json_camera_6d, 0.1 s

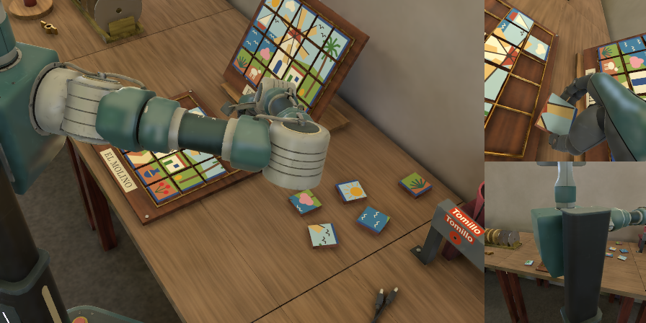R 18 -77 1430, -2 68 74, -32 -70 63, 53, tips 15 12 124, 23 80 125, 6 80 125, -10 42 56, -22 42 51. Base. Camera 1848, 1 -71 -71
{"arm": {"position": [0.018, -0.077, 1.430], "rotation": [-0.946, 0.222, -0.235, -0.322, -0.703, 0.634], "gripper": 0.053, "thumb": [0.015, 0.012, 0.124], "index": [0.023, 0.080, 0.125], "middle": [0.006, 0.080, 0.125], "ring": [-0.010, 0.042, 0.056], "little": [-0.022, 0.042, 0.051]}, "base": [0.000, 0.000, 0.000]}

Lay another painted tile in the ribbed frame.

{"arm": {"position": [-0.042, -0.099, 1.455], "rotation": [-0.900, 0.301, -0.316, -0.433, -0.702, 0.565], "gripper": 0.038, "thumb": [0.015, 0.026, 0.123], "index": [0.023, 0.074, 0.124], "middle": [0.007, 0.073, 0.124], "ring": [-0.011, 0.043, 0.056], "little": [-0.022, 0.042, 0.051]}, "base": [0.000, 0.000, 0.000]}
